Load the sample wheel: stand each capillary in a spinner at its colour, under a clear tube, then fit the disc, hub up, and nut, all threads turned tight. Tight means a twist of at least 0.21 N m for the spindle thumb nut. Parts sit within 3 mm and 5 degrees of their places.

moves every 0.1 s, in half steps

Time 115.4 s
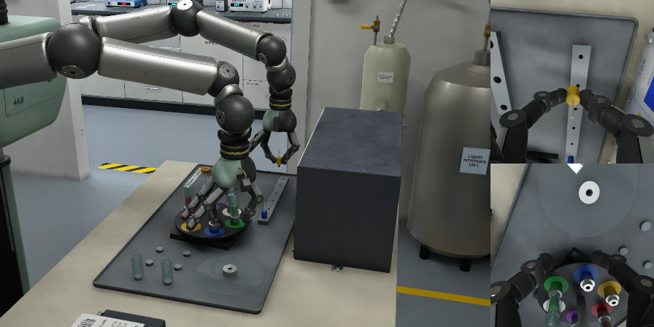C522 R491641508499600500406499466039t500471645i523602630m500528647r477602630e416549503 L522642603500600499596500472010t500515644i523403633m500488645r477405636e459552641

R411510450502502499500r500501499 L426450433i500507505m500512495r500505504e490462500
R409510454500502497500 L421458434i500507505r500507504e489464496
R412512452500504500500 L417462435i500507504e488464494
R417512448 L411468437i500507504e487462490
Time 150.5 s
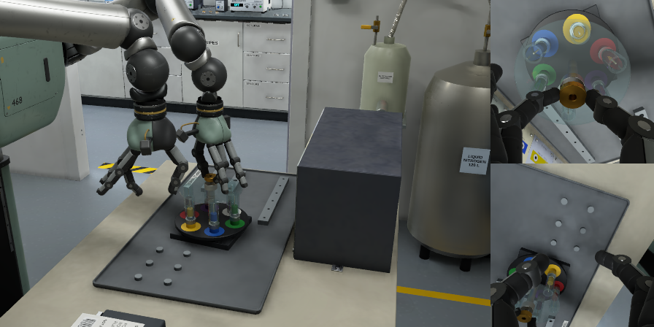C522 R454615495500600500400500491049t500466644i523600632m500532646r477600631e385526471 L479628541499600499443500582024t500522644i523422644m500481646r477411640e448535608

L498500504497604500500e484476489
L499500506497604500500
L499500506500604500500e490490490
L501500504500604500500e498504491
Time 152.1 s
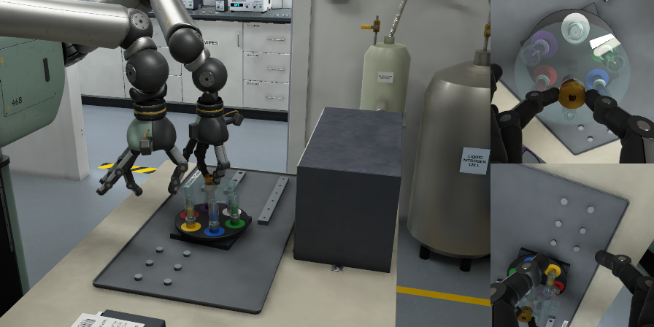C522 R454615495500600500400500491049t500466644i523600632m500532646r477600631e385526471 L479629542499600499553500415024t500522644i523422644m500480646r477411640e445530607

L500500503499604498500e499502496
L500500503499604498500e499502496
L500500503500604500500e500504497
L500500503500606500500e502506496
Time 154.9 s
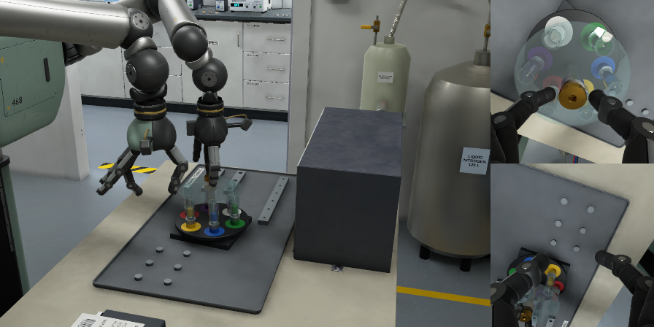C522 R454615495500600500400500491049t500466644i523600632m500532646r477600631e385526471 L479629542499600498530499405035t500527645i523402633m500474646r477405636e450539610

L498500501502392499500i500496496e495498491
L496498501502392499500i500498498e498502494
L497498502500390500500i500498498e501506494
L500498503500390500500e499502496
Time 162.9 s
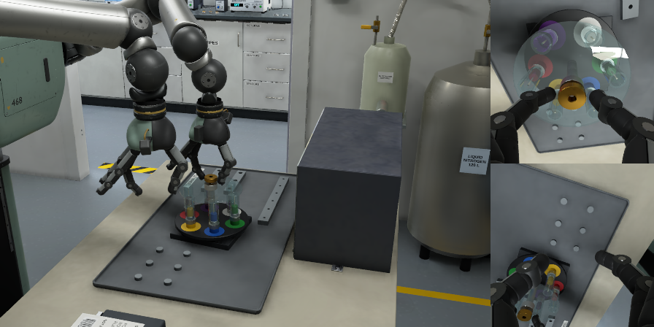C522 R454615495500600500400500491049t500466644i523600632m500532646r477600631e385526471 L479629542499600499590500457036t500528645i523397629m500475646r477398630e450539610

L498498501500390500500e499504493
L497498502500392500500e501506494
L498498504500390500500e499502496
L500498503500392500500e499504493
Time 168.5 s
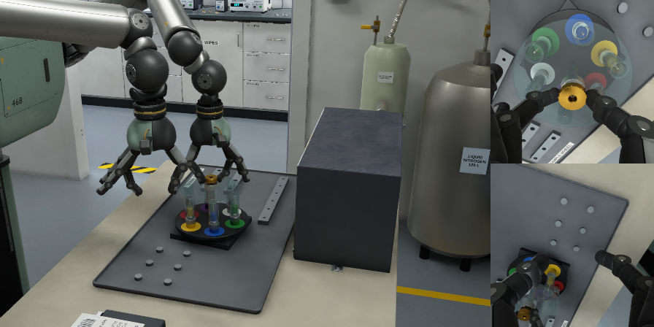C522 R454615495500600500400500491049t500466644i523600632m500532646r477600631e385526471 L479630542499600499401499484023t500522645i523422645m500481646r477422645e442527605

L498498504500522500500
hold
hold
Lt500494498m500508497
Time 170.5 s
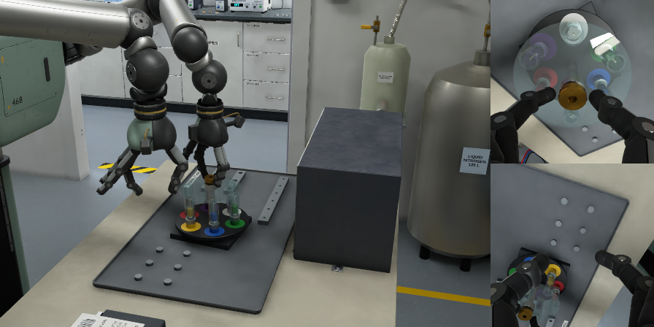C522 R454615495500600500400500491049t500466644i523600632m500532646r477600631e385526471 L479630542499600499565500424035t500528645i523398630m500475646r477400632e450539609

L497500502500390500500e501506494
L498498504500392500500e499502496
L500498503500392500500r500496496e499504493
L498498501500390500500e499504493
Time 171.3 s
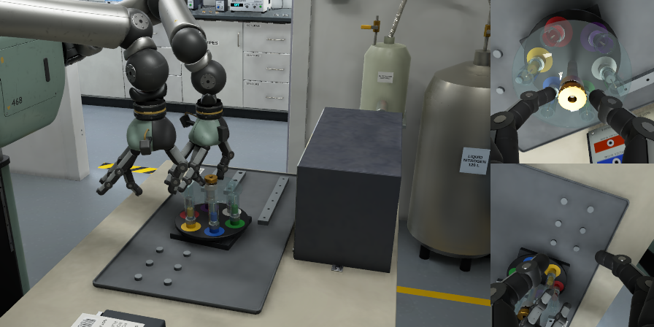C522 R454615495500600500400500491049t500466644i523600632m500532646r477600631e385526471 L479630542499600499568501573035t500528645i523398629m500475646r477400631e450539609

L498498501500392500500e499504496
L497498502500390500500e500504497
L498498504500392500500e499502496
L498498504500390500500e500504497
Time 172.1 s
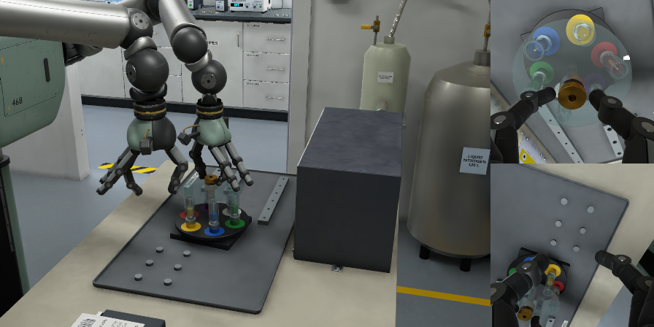C522 R454615495500600500400500491049t500466644i523600632m500532646r477600631e385526471 L479630542499600499421500561035t500528645i523398629m500475646r477400631e450539609

L497500502500400500500
L498500504500436500500
hold
hold
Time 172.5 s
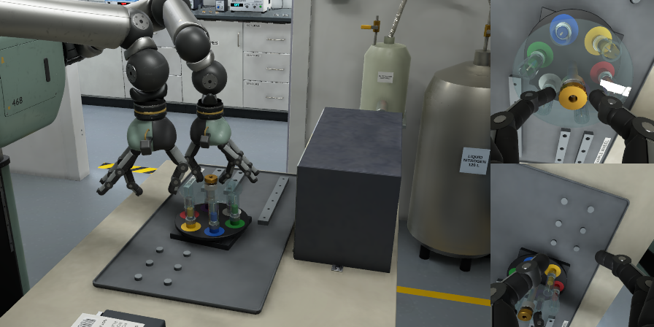C522 R454615495500600500400500491049t500466644i523600632m500532646r477600631e385526471 L479630542499600499401499517035t500528645i523398629m500475646r477400631e452543610

hold
hold
L498498501500502500500t500498500m500501500r500497498e495494494
L498498501500504500500t500495500m500504500e492486493
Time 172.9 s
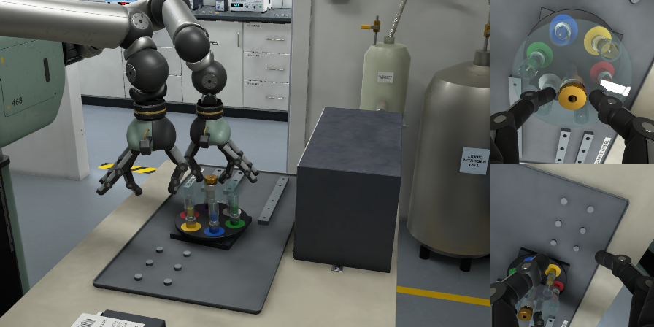C522 R454615495500600500400500491049t500466644i523600632m500532646r477600631e385526471 L479630542499600499402499518035t500527645i523398629m500475646r477399631e451543610

L497498502500506500500e492486496
L497498502500510500500t500495500m500504500e494492495
L498498504500524500500t500496500m500504500e495494494
L498498504500542500500t500499500m500502500
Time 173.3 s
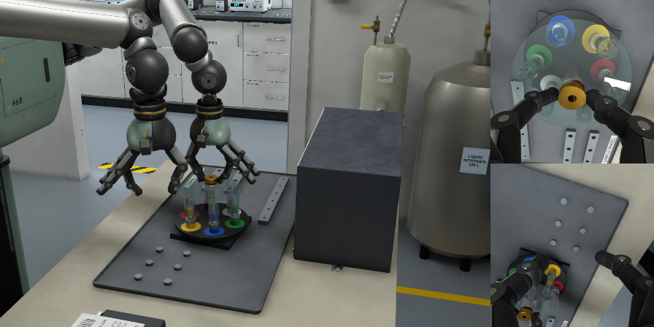C522 R454615495500600500400500491049t500466644i523600632m500532646r477600631e385526471 L479630542499600499404499528026t500522645i523398629m500479646r477398629e450540609

L498498501499570498500t500495498i500502502m500508497r500503502
L498500501499594498500t500491497i500504504m500514495r500506505
L498498504500606500500t500489496i500506505m500516494r500506505
L498498504500608500500t500488496i500506505r500506505
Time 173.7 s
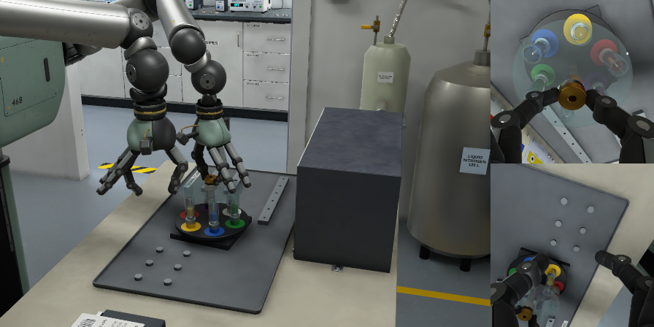C522 R454615495500600500400500491049t500466644i523600632m500532646r477600631e385526471 L479630542500600499441500581023t500521644i523401632m500480646r477402633e448536608

L498498504500608500500i500506505m500516494r500506505e483476488
L498498504500610500500i500507505r500507505
L500498503500610500500i500507505r500507504
L500498503498608501500i500507504r500507504e495498494
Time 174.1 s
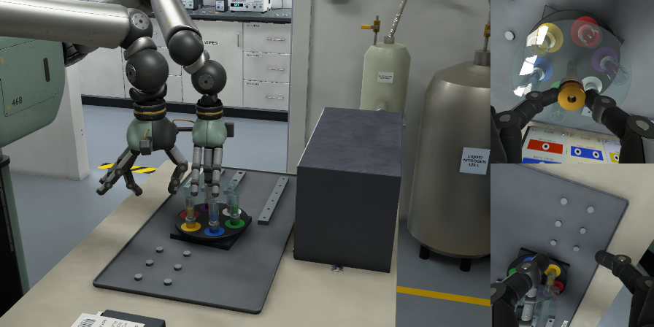C522 R454615495500600500400500491049t500466644i523600632m500532646r477600631e385526471 L479630542499600499521501598023t500521644i523409638m500480646r477410639e445531606

L498498504498608501500i500507504r500507504e503506498
L498498504499610498500i500507504r500507504e503506498
L498498504499608498500i500507504r500507504e499502496
L498496504500610500500e498502494
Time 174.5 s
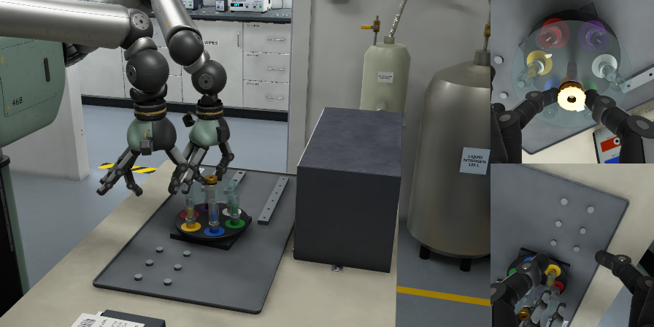C522 R454615495500600500400500491049t500466644i523600632m500532646r477600631e385526471 L479630542499600499586501550023t500520644i523417643m500480646r477418643e445530607

L498498504500608500500e499504493
L498498504500608500500e502508496
L498498504499610498500e502506496
L498498504499608498500e499502496
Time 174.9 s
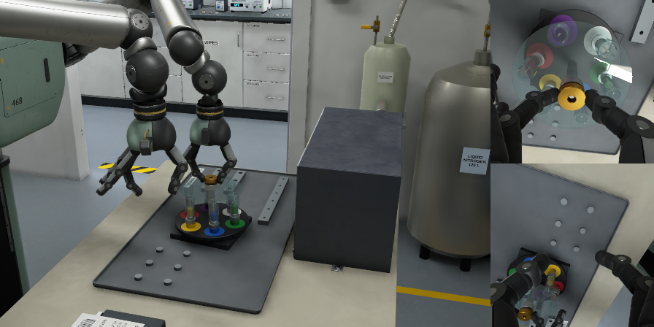C522 R454615495500600500400500491049t500466644i523600632m500532646r477600631e385526471 L479630542499600499595500470022t500521644i523420644m500480646r477421645e445531607

L498498504500608500500e498502494
L498498504500610500500e501504494
L498498504500610500500e502504496
L498498504499608498500e499502496
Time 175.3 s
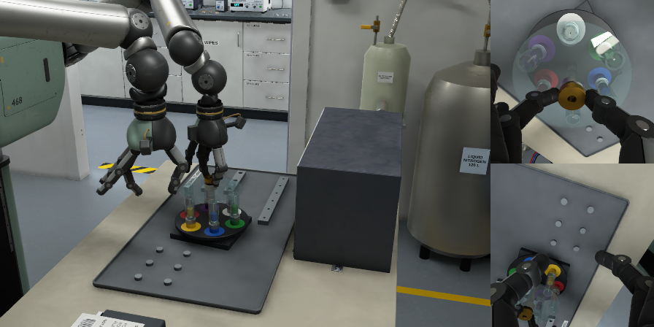C522 R454615495500600500400500491049t500466644i523600632m500532646r477600631e385526471 L479630541499600499543500410022t500521644i523420644m500480646r477421645e445530607

L498498504499610498500e500504497
L498498504500610500500e502506496
L498498504500608500500e502506496
L498498504500610500500e500504497
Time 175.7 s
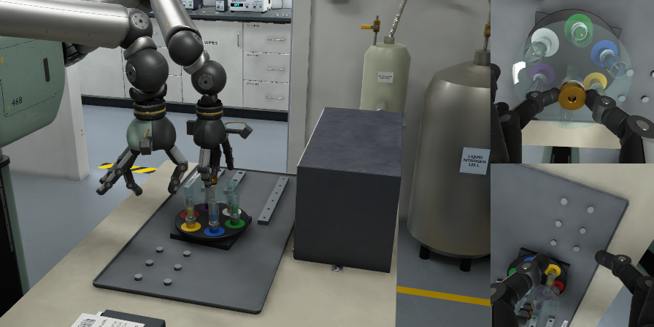C522 R454615495500600500400500491049t500466644i523600632m500532646r477600631e385526471 L479630541500600499461499408022t500521644i523420644m500481646r477421645e445530607

L498498504500610500500
L498498504500612500500e490490490
L498498504497608500500
L501498504498600501500
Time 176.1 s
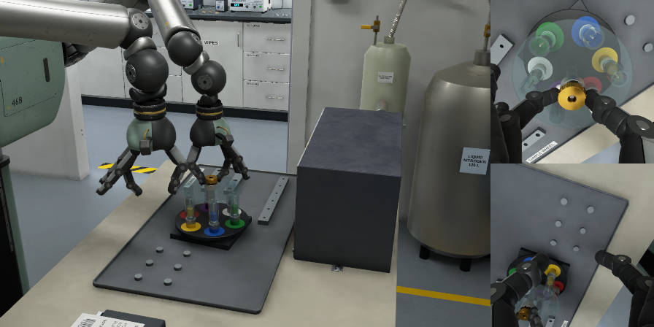C522 R454615495500600500400500491049t500466644i523600632m500532646r477600631e385526471 L479630541499600499406499467022t500521644i523420644m500480646r477421645e443528606

L501498504500562500500
hold
hold
L498498504500500500500
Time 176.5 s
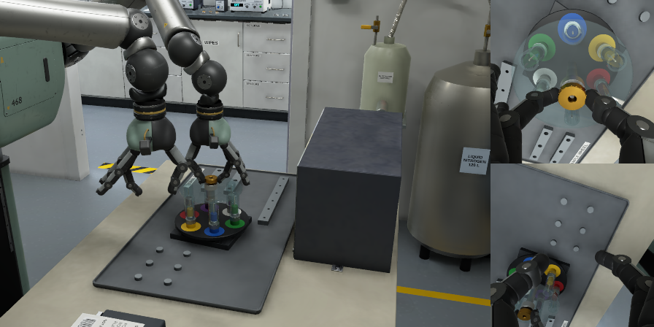C522 R454615495500600500400500491049t500466644i523600632m500532646r477600631e385526471 L479630542499600499400499494022t500521644i523420644m500481646r477421645e441526605

hold
Lt500492497m500512496r500501500
L500498503499498498500t500497499m500504499r500501500
L500498503499496498500t500501500m500499500r500499500
L498498504500494500500r500499500
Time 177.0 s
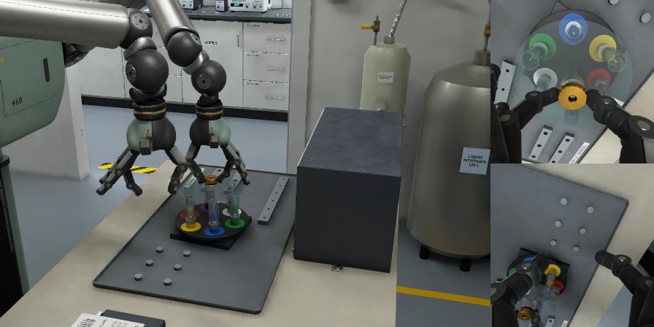C522 R454615495500600500400500491049t500466644i523600632m500532646r477600631e385526471 L479630542500600499400500492025t500522645i523420644m500479646r477421645e441526605

L498498504500492500500m500499500
L500498503500478500500t500501500m500499500
L500498503498458501500t500503500m500497500
L498498501498432501500t500503500
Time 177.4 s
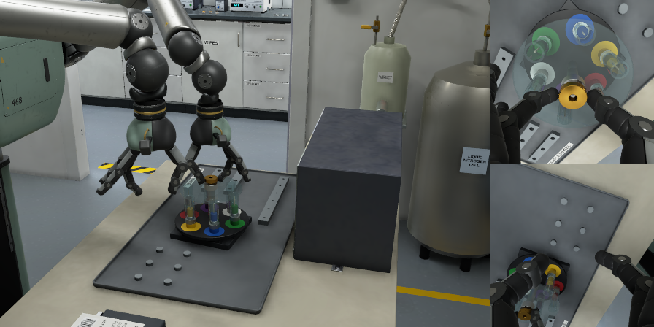C522 R454615495500600500400500491049t500466644i523600632m500532646r477600631e385526471 L479630542499600498405499468029t500524645i523420644m500477646r477420645e442527606

L498500501500408500500t500503500
L497498502500398500500i500497499r500497499
L497498502500394500500i500494497r500494496
L497498502501394502500t500501500i500488493m500499500r500489493
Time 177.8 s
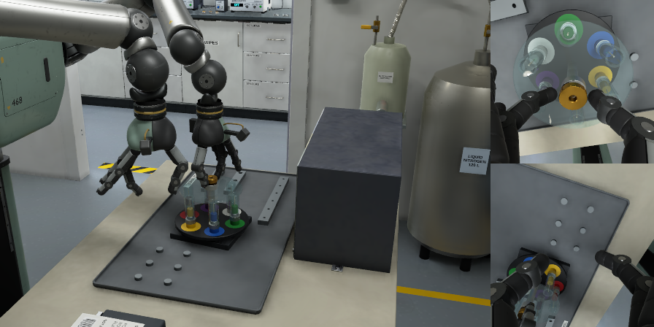C522 R454615495500600500400500491049t500466644i523600632m500532646r477600631e385526471 L479630542500600498456498410033t500527645i523416643m500476646r477417643e446532608

L497500502501392502500i500490493r500488493
L498500501502394499500i500491494m500498501r500487491
L498498501500394500500i500492494r500488491
L497498502500394500500i500491493e506516498
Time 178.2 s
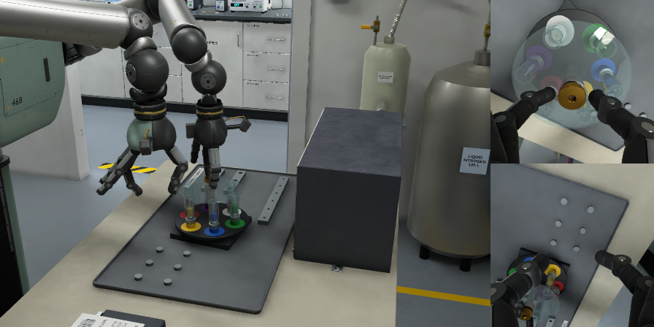C522 R454615495500600500400500491049t500466644i523600632m500532646r477600631e385526471 L479630542499600498534499406035t500527645i523403634m500474647r477401632e450538609

L498498504500392500500e502508496
L497498502500394500500i500496496r500498498e499504493
L498498501500394500500e499506493
L498498501501394502500i500498498r500499499e498504491
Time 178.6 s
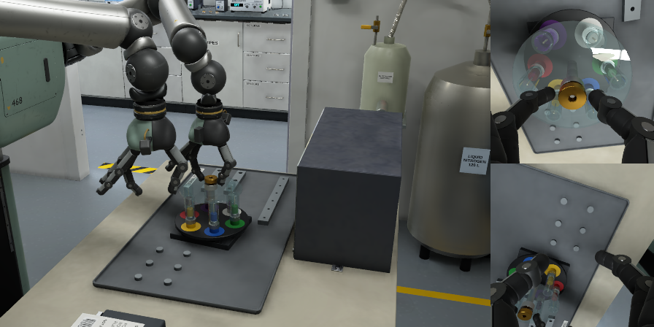C522 R454615495500600500400500491049t500466644i523600632m500532646r477600631e385526471 L479630542500600499592500460035t500527645i523401632m500474647r477398630e450539609

L500500503501392502500i500498498e497500492
L498500504500394500500e501504494
L497498502500394500500e502506496
L497498502500394500500e501504494
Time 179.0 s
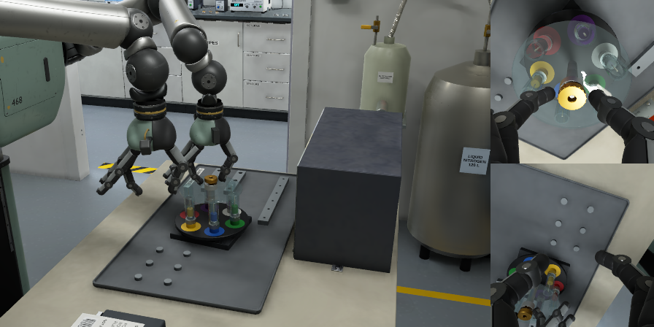C522 R454615495500600500400500491049t500466644i523600632m500532646r477600631e385526471 L479630542499600499592501539035t500527645i523402633m500474647r477398629e450539609

L497498502500402500500i500497498e501506494
L497500502500438500500
L500498503500478500500i500496496
hold
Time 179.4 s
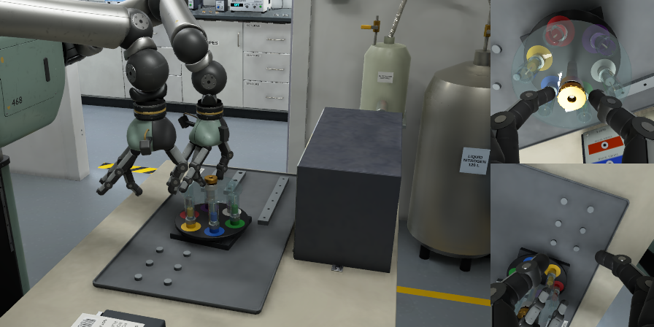C522 R454615495500600500400500491049t500466644i523600632m500532646r477600631e385526471 L479630542499600499571501570035t500527645i523399631m500474647r477398629e450540609

L497498502
Lt500498500m500502500
L498498501500502500500t500495500m500506500
L498498501500504500500
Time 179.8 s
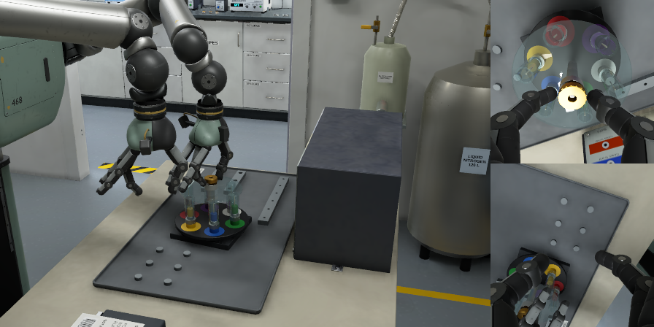C522 R454615495500600500400500491049t500466644i523600632m500532646r477600631e385526471 L479630542499600499572501569030t500525645i523398629m500477647r477398629e450540609

L498498501500506500500t500495500m500506500
L498498504500510500500t500498500m500504499
L498498504500524500500t500494498i500503503m500509497r500503503
L498498504499542498500t500490497i500505504m500516494r500506505
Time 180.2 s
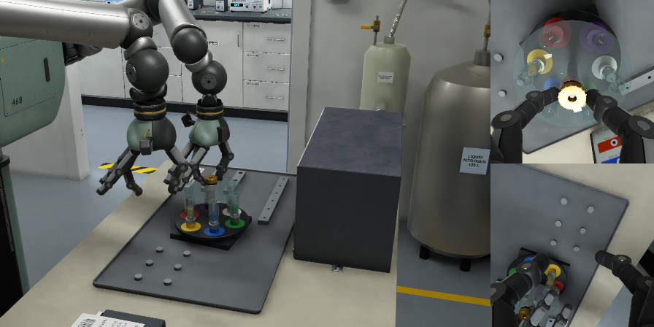C522 R454615495500600500400500491049t500466644i523600632m500532646r477600631e385526471 L479630542499600499581501558025t500522645i523399630m500480647r477399630e450539609

L500498503499570498500t500489496i500506505m500518493r500506505
L500498503500594500500t500488496i500506505m500518493r500506505e486480488
L500498503500604500500i500506505r500506505
L498498504500604500500i500507505r500507505
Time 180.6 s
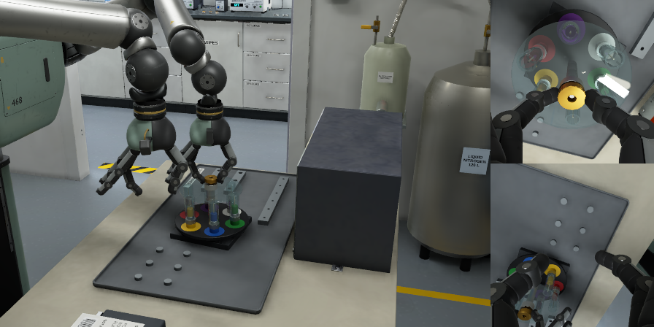C522 R454615495500600500400500491049t500466644i523600632m500532646r477600631e385526471 L479630541499600499600500492023t500521644i523406636m500480646r477406637e447535608

L498498504498606501500i500507504e480474487
L500498503498606501500i500507504e487484490
L498498504499606498500i500507504r500505503e498498494
L500498503499606498500i500507504r500505503e500502497
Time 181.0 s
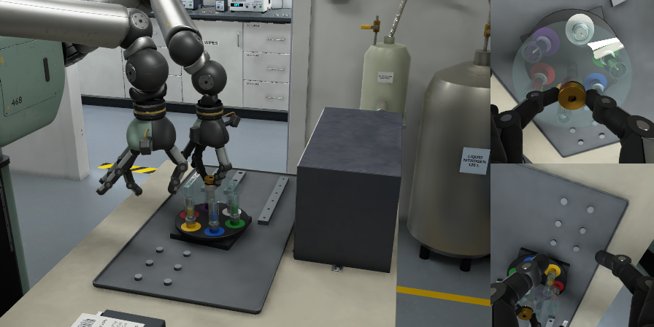C522 R454615495500600500400500491049t500466644i523600632m500532646r477600631e385526471 L479630541499600499562500422023t500521644i523415641m500481646r477412641e445531607

L500498503500604500500i500507504r500505503e499504496
L500498503500604500500i500506503r500504502e500506497
L500498503499604498500e500504497
L500498503497606500500e500502497
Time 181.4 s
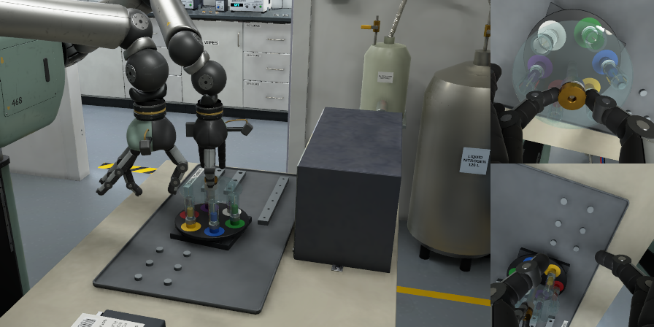C522 R454615495500600500400500491049t500466644i523600632m500532646r477600631e385526471 L479630541500600499488499401023t500521644i523421645m500481646r477417643e445531607

L500498503500608500500i500502501r500503501e499502496
L500498503500606500500e501504494
L500498503500606500500
L500498503500604500500r500503501
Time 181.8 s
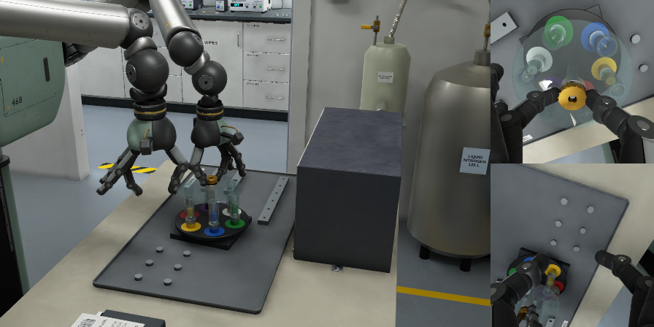C522 R454615495500600500400500491049t500466644i523600632m500532646r477600631e385526471 L479630542499600500419499441023t500521645i523423645m500481646r477420644e444530606

L500498503497604500500
L500498503497600500500
L500498503500560500500
L500498503500520500500
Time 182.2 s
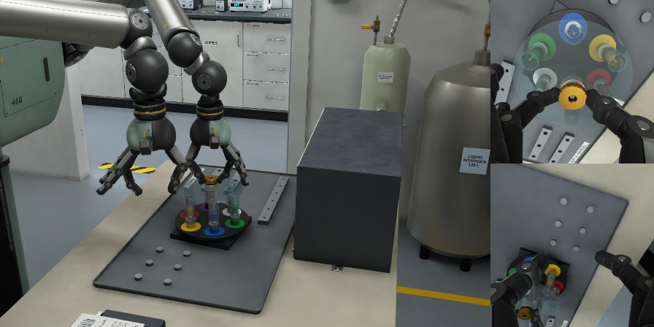C522 R454615495500600500400500491049t500466644i523600632m500532646r477600631e385526471 L479630541499600499400499494023t500521645i523423645m500481646r477422645e440525604

hold
hold
L500498503500496500500t500491497m500513496
L500498503500494500500t500497499m500504499
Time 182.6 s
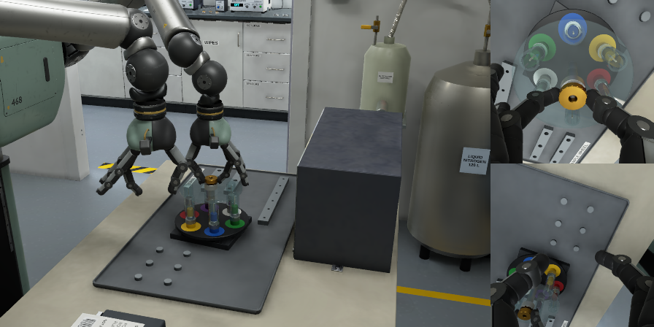C522 R454615495500600500400500491049t500466644i523600632m500532646r477600631e385526471 L479630542499600499400499493023t500522645i523423645m500481646r477422645e440525604

L500498503500494500500t500501500m500499500
L498498504500492500500
L497498502500478500500m500499500
L498498501500458500500t500501500m500499500
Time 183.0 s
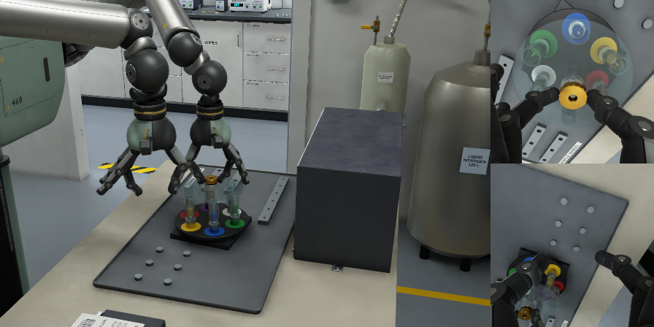C522 R454615495500600500400500491049t500466644i523600632m500532646r477600631e385526471 L479630542499600499402499480027t500523645i523423645m500479646r477422645e441526604

L498498501500430500500t500503500m500497500
L497500502500408500500t500505500m500496500
L497500502500398500500
L498498504500394500500t500502500i500492496r500492496
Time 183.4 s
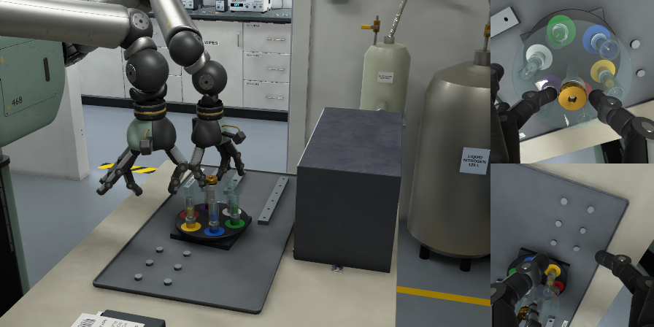C522 R454615495500600500400500491049t500466644i523600632m500532646r477600631e385526471 L479630542499600499438499421034t500528645i523423645m500476647r477422645e444530606

L498498501500394500500i500486492m500498500r500486492
L497498502500394500500i500483490r500486492
L497500502500394500500i500487491r500487492
L498498501500394500500i500489492r500490493
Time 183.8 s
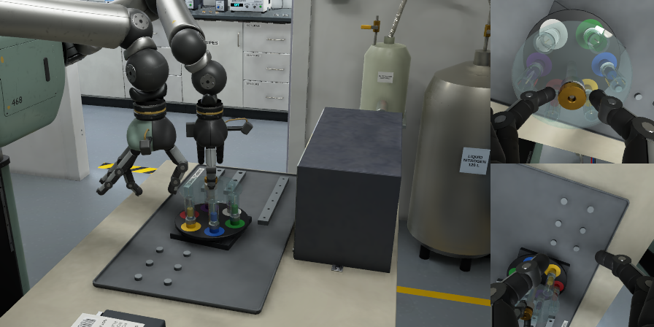C522 R454615495500600500400500491049t500466644i523600632m500532646r477600631e385526470 L479630542499600498515499401036t500528645i523405635m500474647r477405635e449536609

L498498501501396502500i500492493r500491494
L497500502501394502500i500494495r500494495e504516492
L497500502502396499500e498504491
L497498502502396499500r500498498e498502494
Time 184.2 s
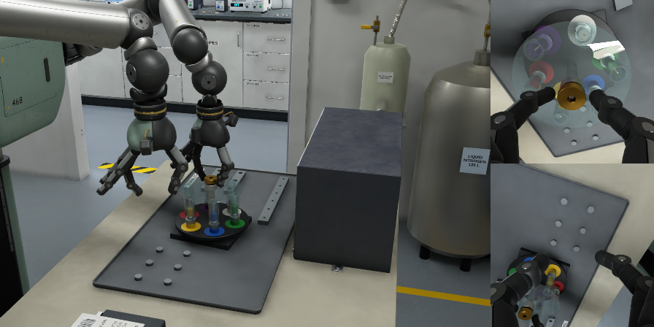C522 R454615495500600500400500491049t500466644i523600632m500532646r477600631e385526471 L479630542500600499582500442036t500528645i523398629m500474647r477398630e450539609

L497498502500394500500e498502494
L500498503500394500500e498502494
L500498503500394500500e501506494
L497498502500394500500e501504494
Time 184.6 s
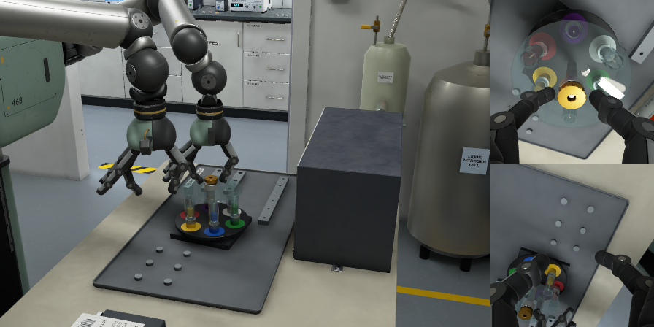C522 R454615495500600500400500491049t500466644i523600632m500532646r477600631e385526471 L479630542500600499598501520036t500528645i523398629m500474647r477398629e450539609

L497500502500394500500e499500496
L497498502500402500500e499504496
L498498504500438500500
L500498503500480500500
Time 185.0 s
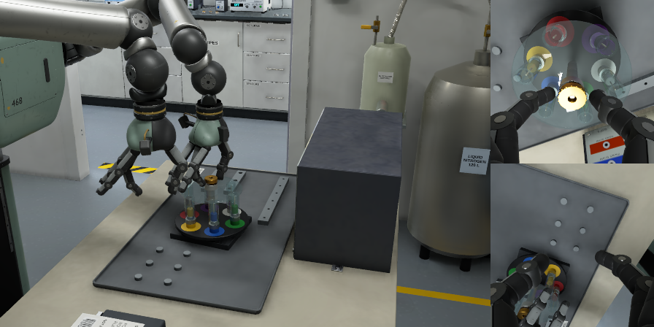C522 R454615495500600500400500491049t500466644i523600632m500532646r477600631e385526471 L479630542500600499572501570036t500528645i523398629m500474647r477398629e450540609

hold
hold
L497500502500502500500t500498500m500502500
L497500502500504500500t500495500m500505500
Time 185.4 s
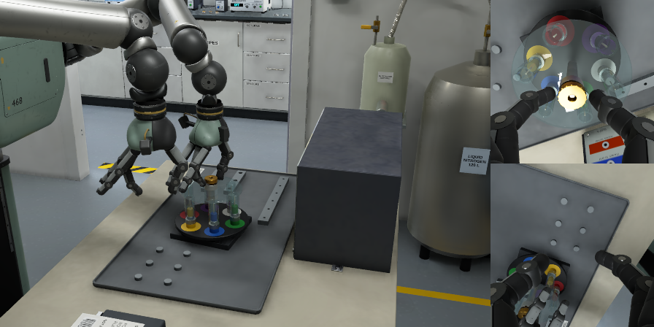C522 R454615495500600500400500491049t500466644i523600632m500532646r477600631e385526471 L479630542499600499572501569034t500527645i523398629m500475647r477398629e450540609

L498500501500506500500
L498498501500510500500t500495500m500505500
L498498504500524500500t500499500m500501500
L498498504498542501500t500492498i500502502m500512496r500502502
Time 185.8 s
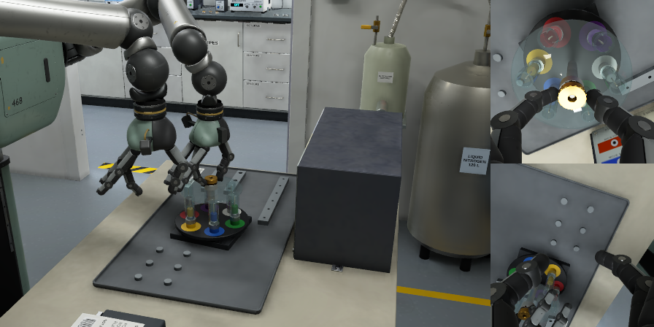C522 R454615495500600500400500491049t500466644i523600632m500532646r477600631e385526471 L479630541499600499581501558027t500524645i523398629m500479647r477398629e450539608

L497498502498568501500t500484494i500505504m500524490r500505504
L500498503499588498500t500479491i500506505m500531485r500506505e487478490
L500498503499596498500t500481492i500506505m500528487r500506505
L498496504500598500500t500481493i500506505m500529487r500506505
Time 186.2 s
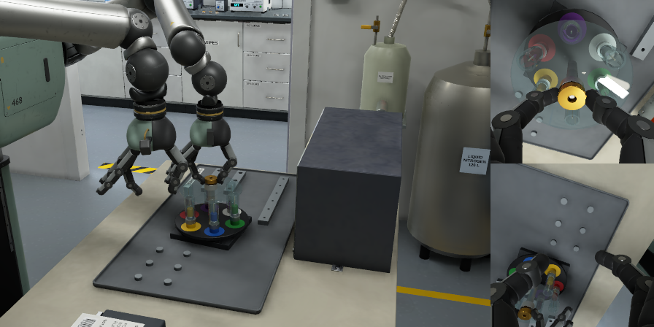C522 R454615495500600500400500491049t500466644i523600632m500532646r477600631e385526471 L479630541499600499600501496023t500521644i523404635m500481646r477404634e447535608

L500496503500598500500i500507505r500507505
L500496503499602498500i500507504m500528487r500507504
L498496504499602498500t500482493i500507504r500507504e492492493
L500496503500598500500t500483493i500507504m500527488r500507504e499502496
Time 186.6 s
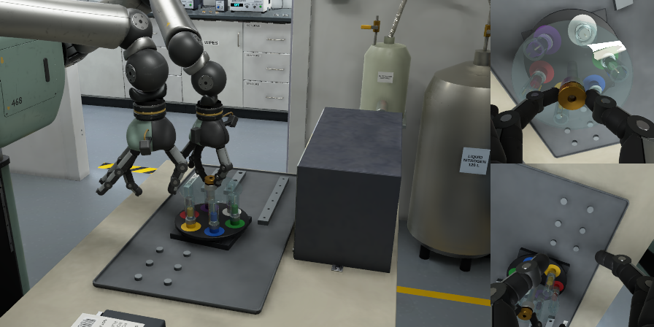C522 R454615495500600500400500491049t500466644i523600632m500532646r477600631e385526471 L479630541499600500569500427023t500521644i523413640m500481646r477412640e445531606

L500498503498598501500t500484494i500507504m500526489r500507504e502506496
L500498503497600500500i500507504m500525489r500507504e502504499
L500496503499600498500t500485494i500507503r500507503e500504497
L500496503499600498500m500524490e501504494
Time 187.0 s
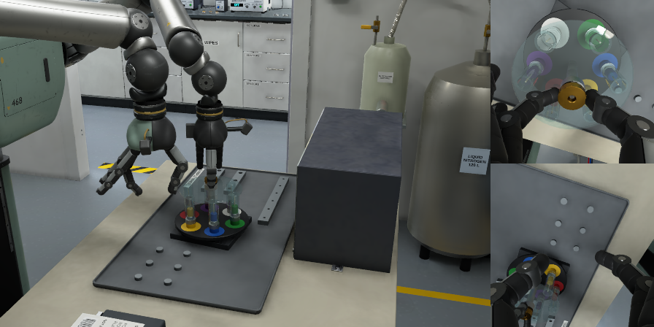C522 R454615495500600500400500491049t500466644i523600632m500532646r477600631e385526471 L479630541499600499500499400023t500521644i523421644m500480646r477421644e445531606

L500498503500598500500e502506496
L500498503500602500500e502506496
L500498503499600498500e499502496
L501498502497596500500e500502497
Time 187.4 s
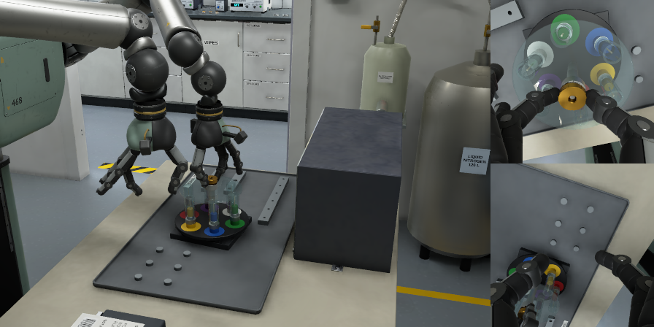C522 R454615495500600500400500491049t500466644i523600632m500532646r477600631e385526471 L479630541500600499431500428023t500522644i523423645m500481646r477423645e445531606

L498498501498558501500t500483494m500526489
L497498502500520500500
Lm500523490
L497496502500502500500t500485495m500522491
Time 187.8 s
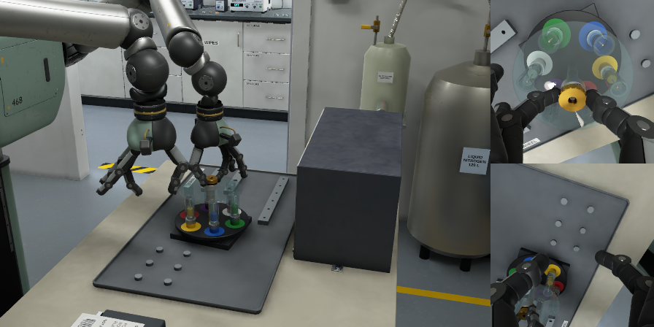C522 R454615495500600500400500491049t500466644i523600632m500532646r477600631e385526471 L479630541500600500420499440022t500521644i523423645m500482646r477423645e445531606

Lm500521491
L498498504t500486495
L498498504500506500500m500520492
L498498504500524500500t500487495m500519492
L498498504500538500500m500519493
